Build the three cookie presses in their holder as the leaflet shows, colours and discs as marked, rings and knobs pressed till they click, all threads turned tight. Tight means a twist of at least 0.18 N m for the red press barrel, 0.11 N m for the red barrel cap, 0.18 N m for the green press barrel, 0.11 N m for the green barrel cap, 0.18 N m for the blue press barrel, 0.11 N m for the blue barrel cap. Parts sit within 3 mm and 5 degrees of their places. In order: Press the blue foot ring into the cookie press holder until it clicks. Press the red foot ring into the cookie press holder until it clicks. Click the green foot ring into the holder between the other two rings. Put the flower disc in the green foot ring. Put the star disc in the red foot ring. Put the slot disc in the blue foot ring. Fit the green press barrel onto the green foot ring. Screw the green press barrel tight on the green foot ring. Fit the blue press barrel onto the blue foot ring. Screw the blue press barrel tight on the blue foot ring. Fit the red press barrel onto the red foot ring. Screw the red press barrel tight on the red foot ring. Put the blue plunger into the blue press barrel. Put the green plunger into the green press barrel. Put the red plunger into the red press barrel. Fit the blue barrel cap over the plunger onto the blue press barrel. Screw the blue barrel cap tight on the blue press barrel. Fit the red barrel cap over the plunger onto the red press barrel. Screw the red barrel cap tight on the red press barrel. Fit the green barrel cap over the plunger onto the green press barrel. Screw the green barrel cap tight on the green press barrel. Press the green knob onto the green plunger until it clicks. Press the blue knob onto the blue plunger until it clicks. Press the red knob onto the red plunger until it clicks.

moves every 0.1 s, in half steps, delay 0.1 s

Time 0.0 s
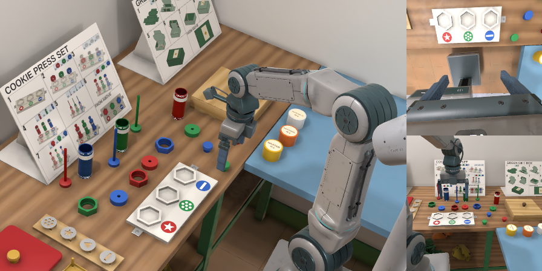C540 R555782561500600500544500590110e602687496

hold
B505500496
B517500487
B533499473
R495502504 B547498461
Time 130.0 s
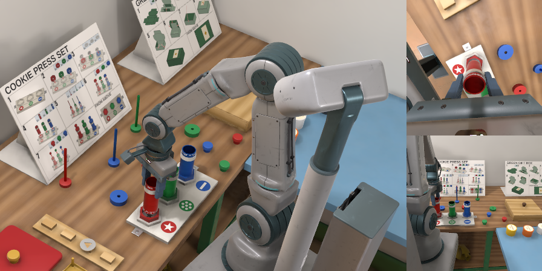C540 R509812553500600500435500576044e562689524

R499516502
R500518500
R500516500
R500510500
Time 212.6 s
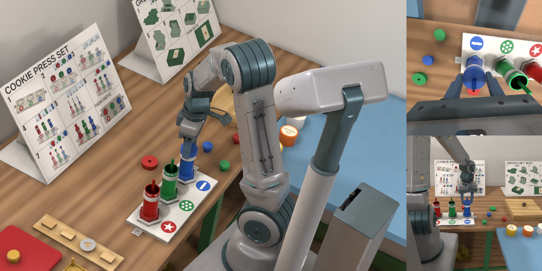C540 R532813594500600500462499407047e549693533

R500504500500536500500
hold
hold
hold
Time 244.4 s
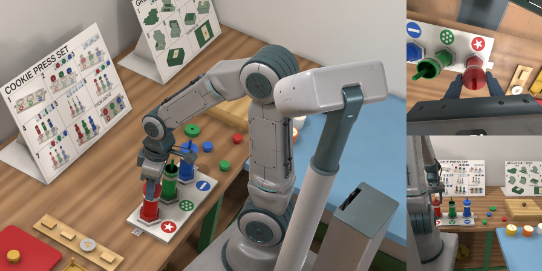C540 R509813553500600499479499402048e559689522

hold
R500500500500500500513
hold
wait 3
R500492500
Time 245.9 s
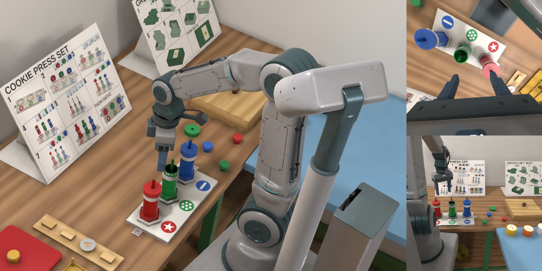C540 R515794571500600499517499401068e568688521

R538496631501416498503
R539508629501412498500
R539518629502408501500
R540526627502406501500
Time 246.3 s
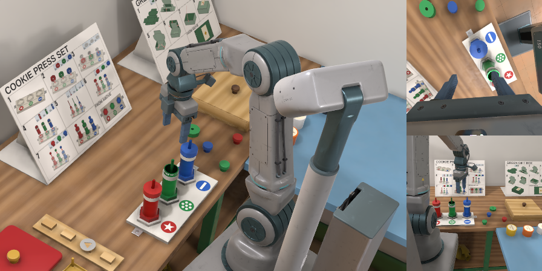C540 R522795598500600499570499429071e558691532

R539534625502408501503
R536546621501412498500
R535556619501414498500
R533566612502420501500
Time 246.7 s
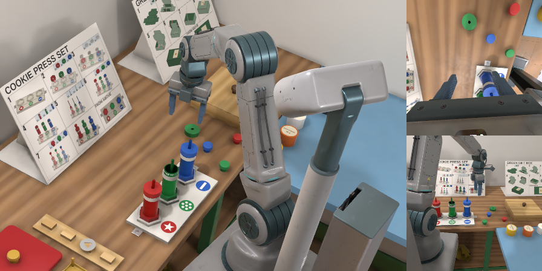C540 R529802620501600499597499476074e553696546

R532576605502428501500
R528586592502442501500
R522592581501456498500
R515578558500474500500
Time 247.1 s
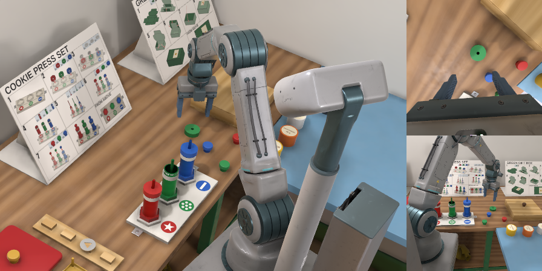C540 R536821642500600499597500525074e551711572

R507556535502488501500
R502528516
R498510504
hold
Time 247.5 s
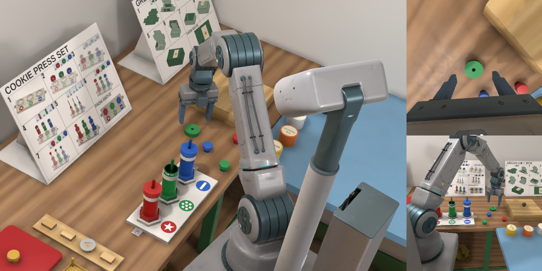C540 R537828647500600500595500531074e551717578

hold
hold
R500500500
R500504500500498500500
R500516500500490500500
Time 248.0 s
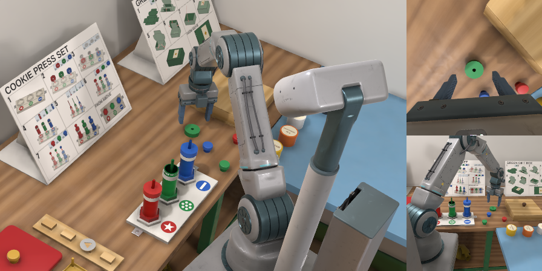C540 R537828647500600500595500531074e551717578

R500530500500482500496
R499544502500476500500
R499548502500476500494
R500540500
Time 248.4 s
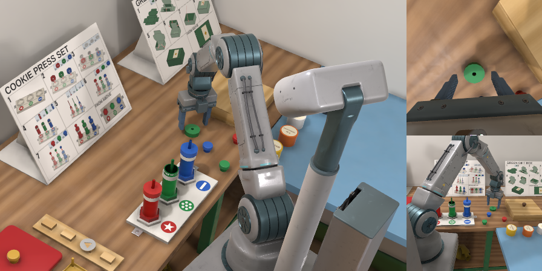C540 R537836647500600500590500545064e551721582

R500524500
hold
hold
R500498500500500500479
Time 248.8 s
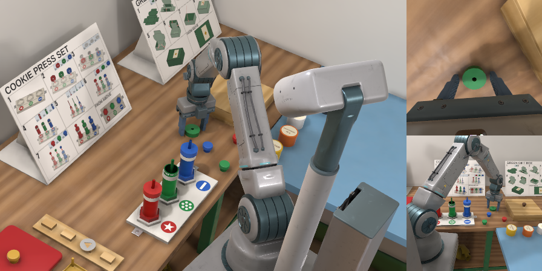C540 R537839647500600500589500546064e551722583

hold
R500500500
hold
R500500500500500500494
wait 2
R500490500
R499476497500498500500
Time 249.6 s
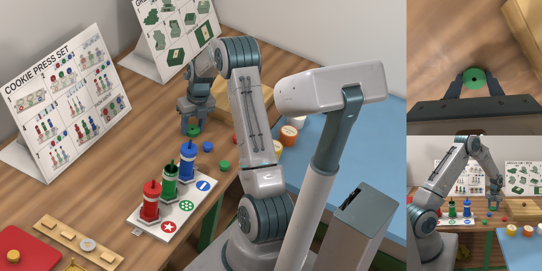C540 R537839647500600500589500546048e551722583

R492454484500486500500
R484434467500470500500
R477414442500448500500
R474406424500428500500
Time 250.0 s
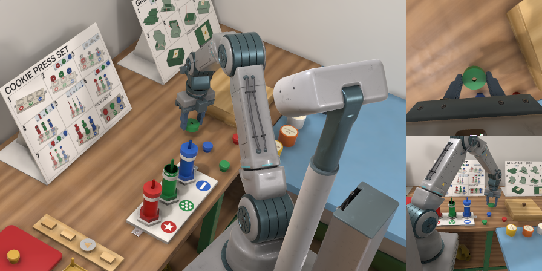C540 R534829643500600501581500558048e553716578

R475408411498412499500
R474414407498404499500
R473422404498402499500
R475430400498402499500
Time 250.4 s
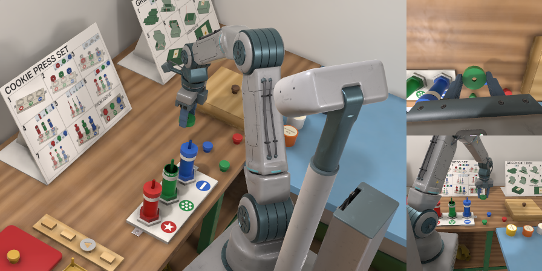C540 R529811625500600501532500595048e559702562

R476436397498402499500
R477442390498400499500
R478450382498402499500
R477462373498408499500
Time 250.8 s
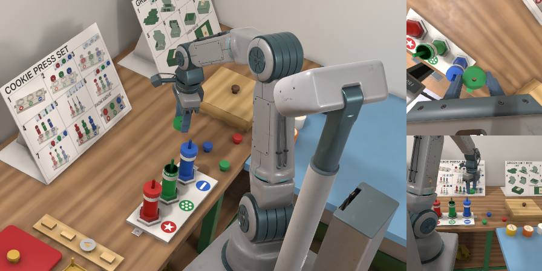C540 R525798603500600500463500593048e565693544

R478484371498424499500
R482506377498444499500
R489522408497468501500
R494526443
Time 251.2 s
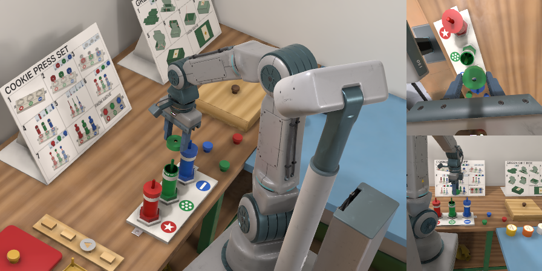C540 R521796576500600500423500564048e569688523

R499518478
R499506493500500500500
hold
R500500500
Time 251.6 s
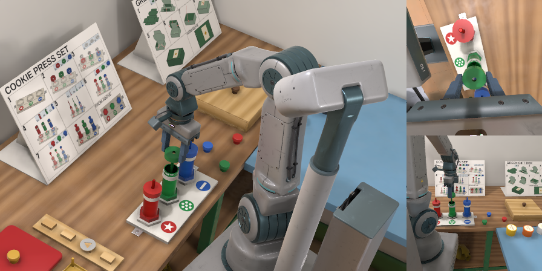C540 R521799573500600500422500563048e569688522

hold
R500508500
R500516500
R498526499
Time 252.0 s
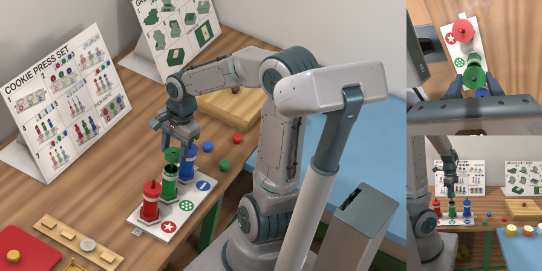C540 R521800573500600500422500563048e569688522

R498530499
R500530500502500501500
R500528500
R500528500
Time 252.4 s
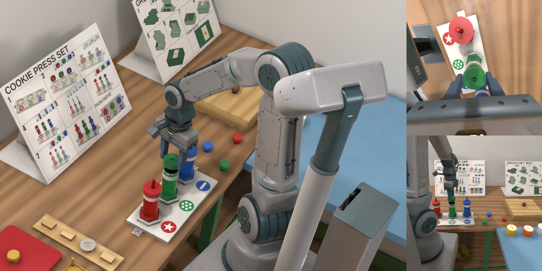C540 R520806573500600500422500563048e567689527

R500526500
R500520500
R500510500
R500504500
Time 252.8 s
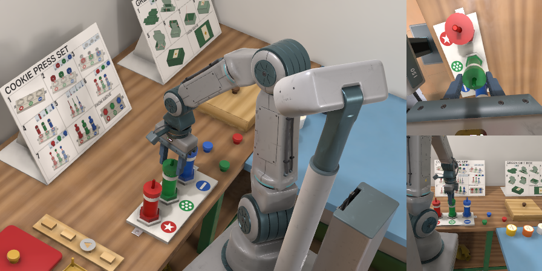C540 R520810573500600500422500563048e566689530

R500502500
hold
hold
R500506500
R500512500
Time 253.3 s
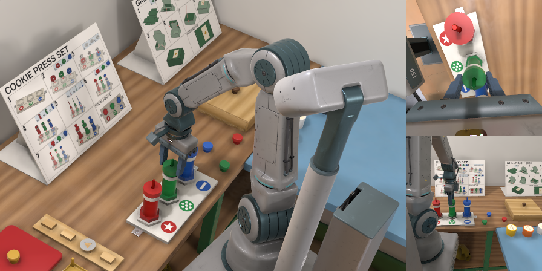C540 R520811573500600500422499563048e565689531

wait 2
R500510500
hold
R498510499498500499490
R500506500
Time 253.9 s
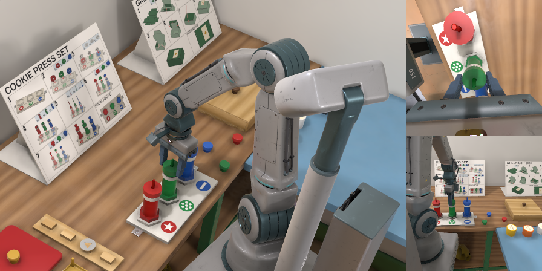C540 R521811573500600501422499563048e565689531

R500506500500506500500
R500504500500540500500
R500504500500576500500
R500504500500596500500
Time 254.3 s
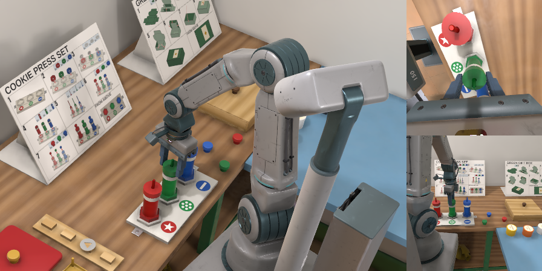C540 R521811573500600500435500576048e565689531

R501506498500602500500
R501506498499602502500
R501504498499602502500
R501504498500602500500
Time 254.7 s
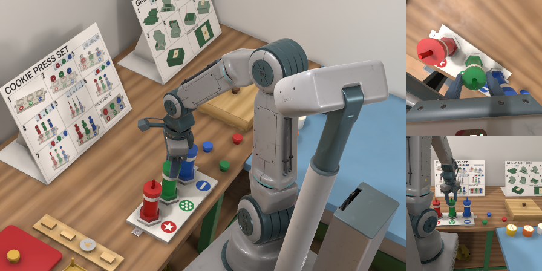C540 R521811573500600501499499600048e564689530

R501506498498604499500
R501506498497602501500
R500504500499602502500
R500504500500602500500
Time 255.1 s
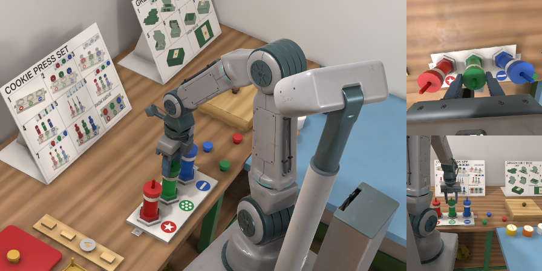C540 R521812574500600500565500576048e563689530

R500506500500602500500
R500506500499602502500
R498506499499604502500
R498504499499604502500
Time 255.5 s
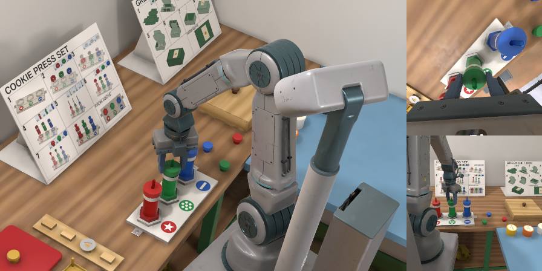C540 R521812574501600500597499524048e563689530

R498504499499602502500
R500506500499602502500
R500506500500602500500
R498504499502602501500
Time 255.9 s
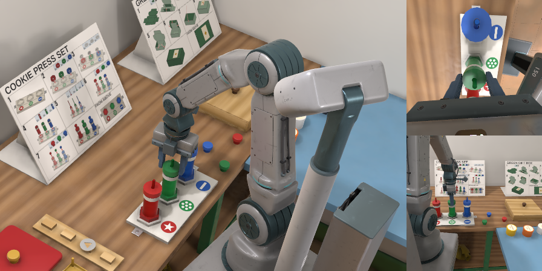C540 R521812574501600500589499455048e562690529

R500504500502602501500
R500506500501602503500
R500506500499602502500
R498504499500604500500
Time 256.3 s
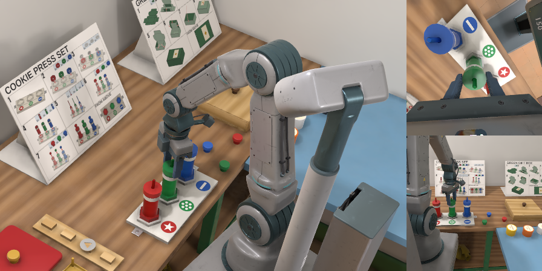C540 R521812573501600499538499408048e561690529

R498504499500604500500
R498504499500602500500
R500504500500574500500
R500504500500536500500
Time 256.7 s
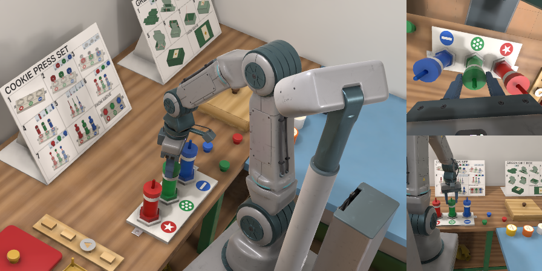C540 R521812573501600499468499405048e561690528

hold
hold
R500504500500500500510
hold
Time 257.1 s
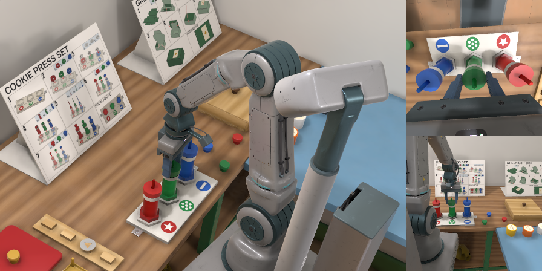C540 R521812573500600499454499411048e561690528

hold
R498498499502490501500
R497496501502474501500
R497494501502448501500
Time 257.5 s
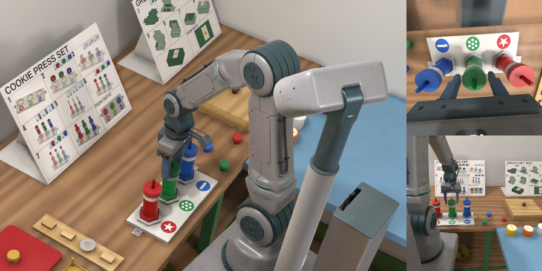C540 R521812573500600499456499410058e560690528

R500496500502422501500
R500500500500406500500
R500502500500402500500
R499500502501400498500
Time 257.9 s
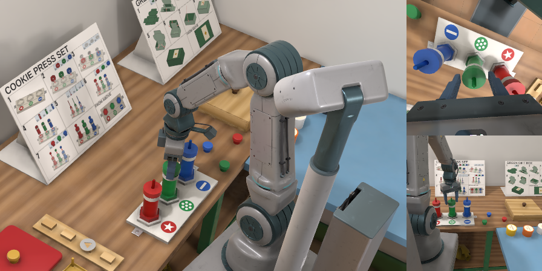C540 R520811573500600500503500400058e561689528

R500500500500400500500
R501500498500400500500
R500500500500402500500
R500500500501402498500
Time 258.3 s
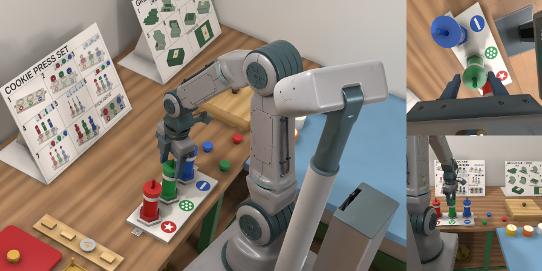C540 R520812573500600500567500426058e562689529

R500500500500400500500
R500500500498400499500
R500500500500400500500
R500500500501400498500
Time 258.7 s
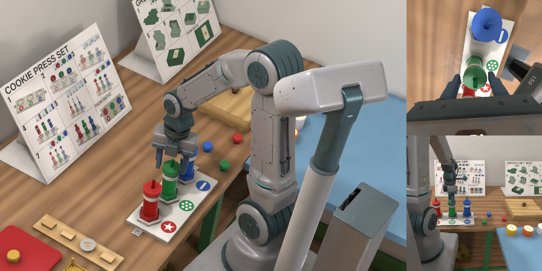C540 R520812573500600500600500495058e562689529

R500500500501400498500
R500500500500402500500
R500500500500402500500
R502500501500400500500
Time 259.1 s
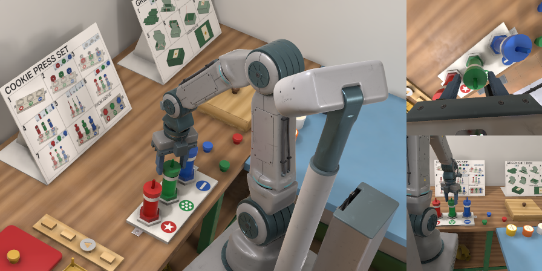C540 R520812573500600500584500554058e563689529

R500500500501400498500
R500500500501402498500
R500500500500402500500
R500500500498400499500
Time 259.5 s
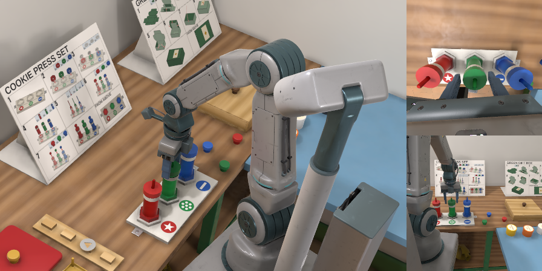C540 R520812573500600500530500596058e563689530

R500500500500400500500
R500500500500400500500
R500500500500400500500
R500500500501400498500
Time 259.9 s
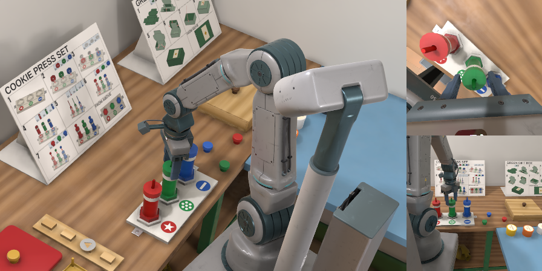C540 R520812573500600500453500588058e564690531

R500500500501402498500
R500500500500402500500
R500500500500400500500
R500500500500400500500
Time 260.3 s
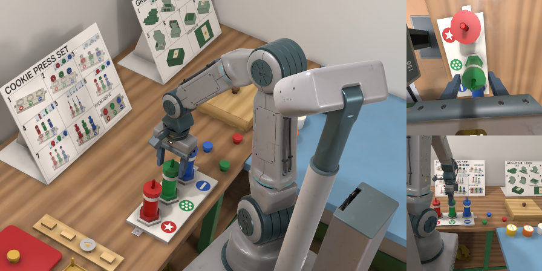C540 R520812573500600500407500537058e564690531

R500500500500402500500
R502500501500414500500
R502500501500432500500
R500500500500458500500
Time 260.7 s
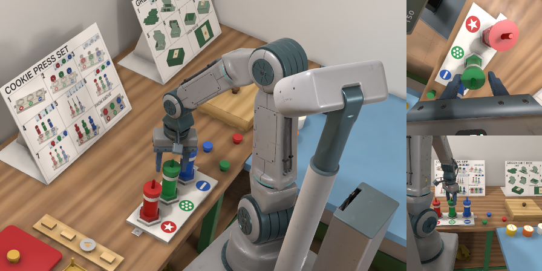C540 R520812573500600500404500473058e565690532

hold
hold
hold
R500498500500500500497
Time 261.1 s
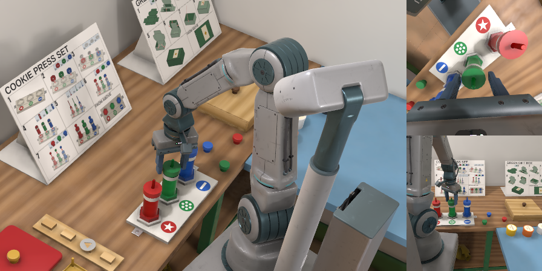C540 R520812573500600500408500462058e565690532

R502498501
R502500501
R503504499
R500504500500500500485
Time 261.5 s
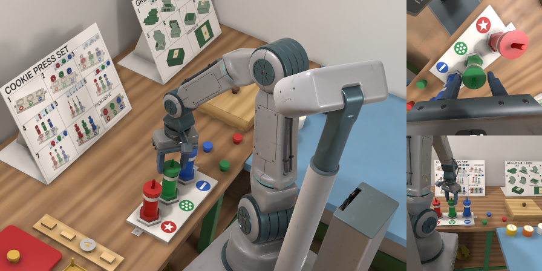C540 R521812573500600500408500461055e565690532

R500502500
hold
R500504500
hold
R500506500500500500490
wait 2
R500504500500514500500
R500504500500550500500
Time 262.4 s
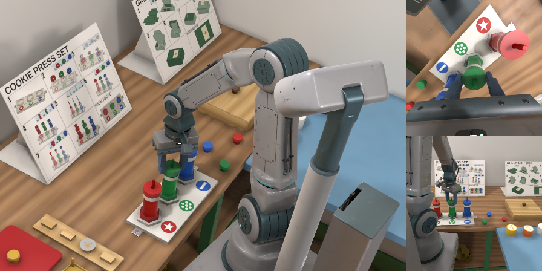C540 R521812573500600500408500462047e565690532

R500506500500582500500
R500506500500596500500
R500506500500598500500
R500504500499600502500
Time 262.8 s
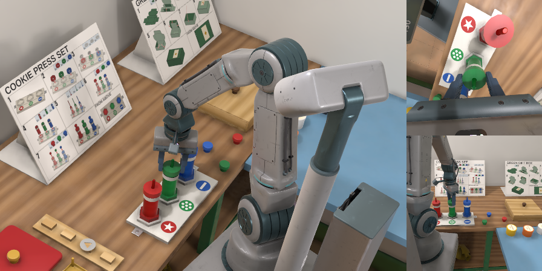C540 R521812573500600500401500516047e564690531

R500504500499600502500
R500504500500600500500
R500506500500598500500
R500506500500598500500
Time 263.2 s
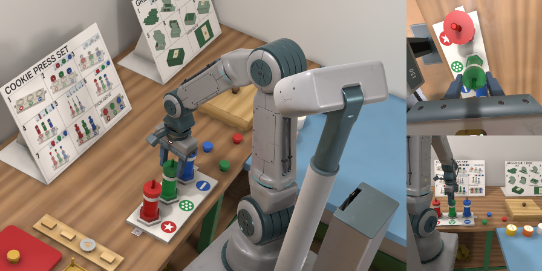C540 R521812573500600500434500575047e563690531

R500504500500598500500
R500506500500600500500
R500506500500600500500
R500504500500600500500
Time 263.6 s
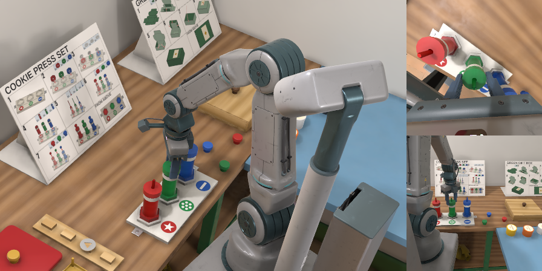C540 R521812573500600500489500599047e563690530

R500506500499600502500
R500506500499598502500
R500504500500598500500
R500504500500600500500
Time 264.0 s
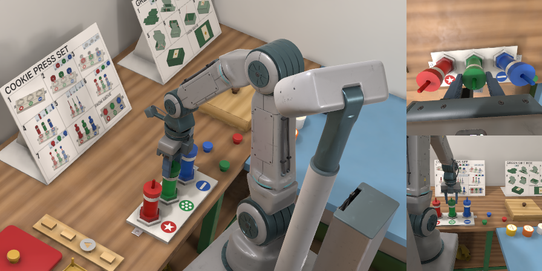C540 R521812573500600499561501579047e562690530

R500506500500600500500
R500506500500598500500
R500506500500598500500
R500506500500600500500
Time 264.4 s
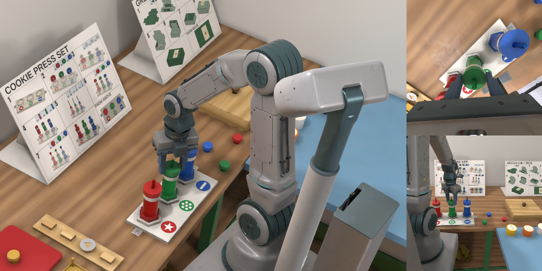C540 R521812573500600500595500530047e562690529

R500504500500600500500
R500504500501600503500
R500506500501598503500
R500506500500598500500
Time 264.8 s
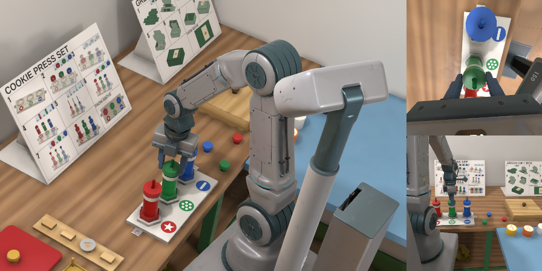C540 R521812573500600500589500454047e561690528

R500506500500600500500
R500504500500600500500
R500504500500600500500
R500506500500598500500
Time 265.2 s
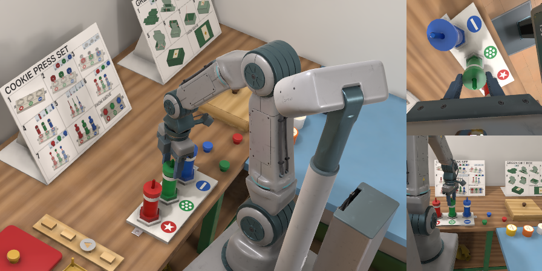C540 R521812573500600500539500408047e560690528

R500506500500598500500
R500506500500596500500
R500506500500584500500
R500504500500564500500
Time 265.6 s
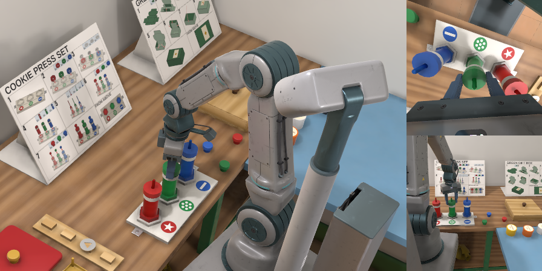C540 R521812573500600500474500404047e559690527

R500504500500536500500
hold
hold
R500504500500500500510
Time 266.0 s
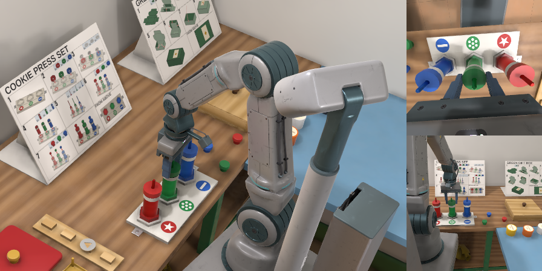C540 R521812573500600500453500412047e559690527

hold
hold
hold
hold
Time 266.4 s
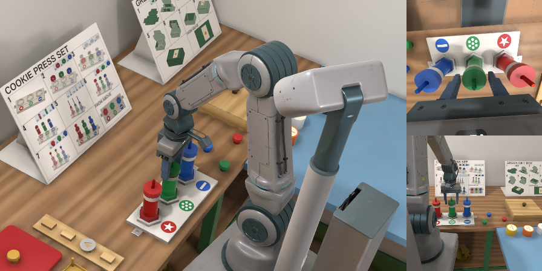C540 R521813573500600500453500412057e559690528

R500498500502492501500
R499496502502478501500
R500494500500452500500
R500496500500424500500
